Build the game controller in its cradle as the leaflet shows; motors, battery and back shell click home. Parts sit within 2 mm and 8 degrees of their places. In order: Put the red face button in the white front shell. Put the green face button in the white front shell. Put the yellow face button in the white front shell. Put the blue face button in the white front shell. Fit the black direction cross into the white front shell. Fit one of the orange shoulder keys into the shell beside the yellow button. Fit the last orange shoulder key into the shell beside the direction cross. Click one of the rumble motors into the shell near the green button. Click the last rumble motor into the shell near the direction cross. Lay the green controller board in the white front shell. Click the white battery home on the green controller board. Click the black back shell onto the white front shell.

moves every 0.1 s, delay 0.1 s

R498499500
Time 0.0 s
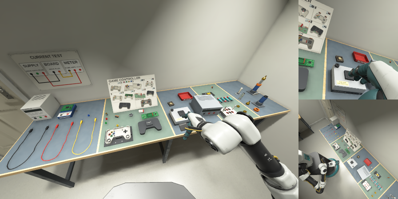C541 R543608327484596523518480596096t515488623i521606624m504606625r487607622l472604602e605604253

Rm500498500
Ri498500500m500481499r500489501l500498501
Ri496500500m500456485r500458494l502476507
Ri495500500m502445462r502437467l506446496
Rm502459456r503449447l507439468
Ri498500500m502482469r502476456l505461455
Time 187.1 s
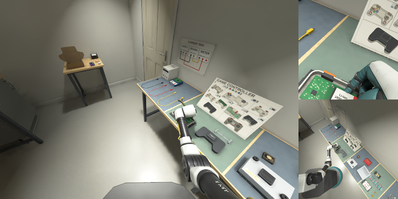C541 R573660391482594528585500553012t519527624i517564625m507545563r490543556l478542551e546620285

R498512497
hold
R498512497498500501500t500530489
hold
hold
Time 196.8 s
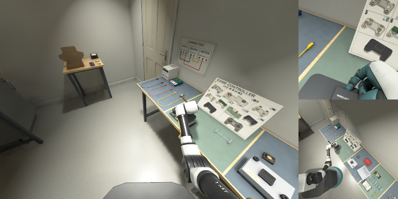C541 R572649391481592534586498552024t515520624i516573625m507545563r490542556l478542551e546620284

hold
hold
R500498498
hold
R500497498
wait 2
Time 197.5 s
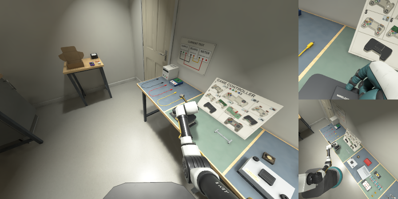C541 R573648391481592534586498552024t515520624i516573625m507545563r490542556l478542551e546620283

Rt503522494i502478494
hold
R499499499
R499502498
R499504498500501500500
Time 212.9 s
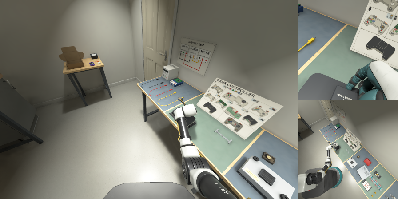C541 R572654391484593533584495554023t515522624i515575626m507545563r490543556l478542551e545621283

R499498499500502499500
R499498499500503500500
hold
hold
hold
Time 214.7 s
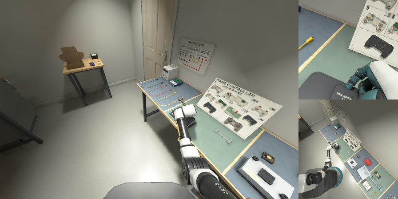C541 R573655391484593534585495552022t518523624i517575626m507545563r490543556l478542551e545621283

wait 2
R498514498t500534488i502462486
R498516498t500535487i502461485
hold
R498516498
Rt500535487
hold
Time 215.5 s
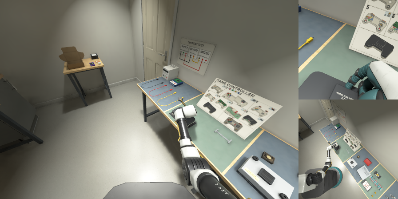C541 R573655392484593534585495552022t519523623i518575626m507545563r490543556l478542551e546621283

hold
R498507500
R498499501t500527491i502469490
R498497502t500509498i500489498
Rt500499500i500501500
Rt501498500i500504500
Rt501496500i501506500
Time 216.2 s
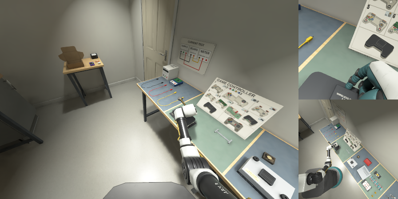C541 R573655391485593533585496552025t518521624i517576626m507545563r490543556l478542551e545621283

Rt499492500i499506500m500499505r500500503l501498502
Rt497494501i498503500m500499506r500499504l500499503
Ri498498500m500501507r500498507l501498506
Rt497498501m500500506r500499504
R499498498t497499500i499498500m499500505r500500504l500500503
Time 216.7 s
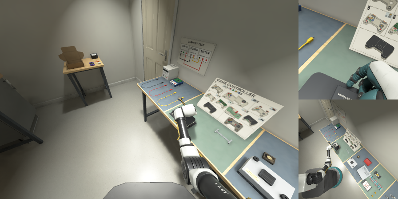C541 R572654391485593533585495552033t517515624i516581626m507544569r490541562l478540556e545621283

R499496498t496499500r500500502l500500502
R499489499m500500502r500499503l500500502
R499479499t499499500r500500502
R498468496t501500500r500500501
R496461491
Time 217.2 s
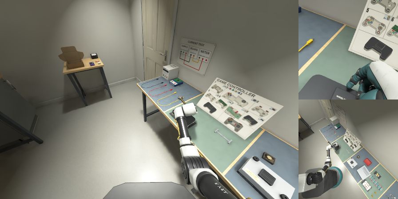C541 R572651391485593533585495552033t514514625i515580626m506544574r490540565l478539559e545621283

R493461483
R491464477
R491469475
R492473478
R493479483
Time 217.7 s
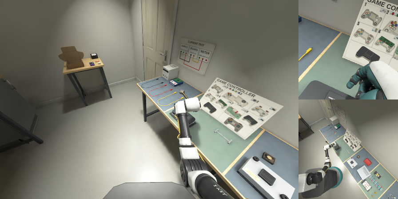C541 R569632381485593533585495552033t515514625i515580626m506544574r490541566l478539559e542623280

R495483488
R497490493
R498495497
hold
R499498499
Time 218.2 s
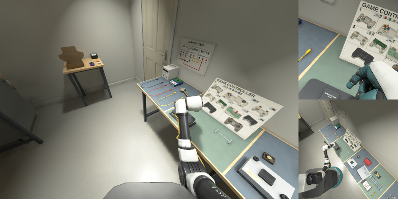C541 R568627377485593533585495552033t515514625i515580626m506544574r490541566l478539559e541623279

hold
hold
hold
hold
hold
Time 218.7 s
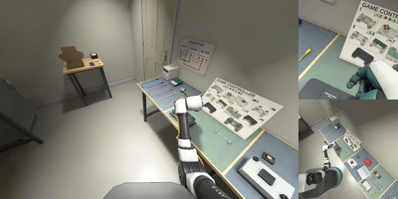C541 R568627377485593533585495552033t515514625i515580626m506544574r490541566l478539559e541623279

hold
hold
hold
hold
hold
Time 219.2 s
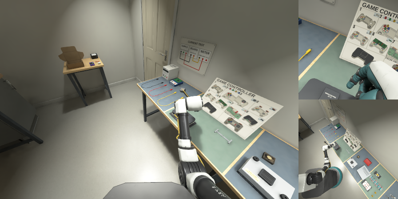C541 R568627377485593533585495552033t515514625i515580626m506544574r490541566l478539559e541623279

done
